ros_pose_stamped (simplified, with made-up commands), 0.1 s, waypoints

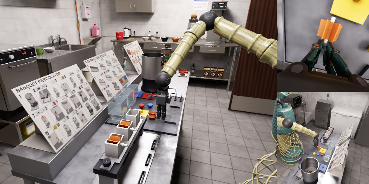R 714 -194 42, -1 0 -100, -9 -100 0, 14. Base. Camera 642 829 614, 19 -91 -38, -98 -21 0
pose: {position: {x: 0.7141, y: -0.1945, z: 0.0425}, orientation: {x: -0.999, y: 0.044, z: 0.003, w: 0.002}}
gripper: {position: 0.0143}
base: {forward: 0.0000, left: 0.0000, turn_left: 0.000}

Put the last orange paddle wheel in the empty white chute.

pose: {position: {x: 0.7141, y: -0.1945, z: 0.0525}, orientation: {x: -0.999, y: 0.050, z: 0.000, w: 0.001}}
gripper: {position: 0.0065}
